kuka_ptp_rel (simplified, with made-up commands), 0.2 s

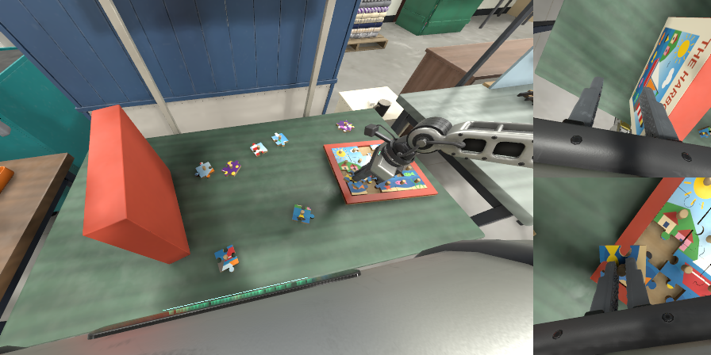R joints 69 85 -99 113 -99 47 -16, 363 -354 86, 21 22 -95, 71 -71 0, 10. L joints 111 72 -94 97 -82 106 48, 410 399 347, 0 0 -100, 38 -92 0, 44. Torso joints 482. Base. Head -11 56. Camera 110 -14 543, 55 -11 -83, -19 -98 0

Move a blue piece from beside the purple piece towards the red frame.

R: PTP_REL {A1 7.45, A2 -2.10, A3 -7.14, A4 -2.85, A5 8.98, A6 3.41, A7 -25.95}
R: GRIP(0.2)
L: PTP_REL {A1 -0.05, A2 0.02, A3 -0.02, A4 0.04, A5 -0.02, A6 -0.06, A7 0.01}
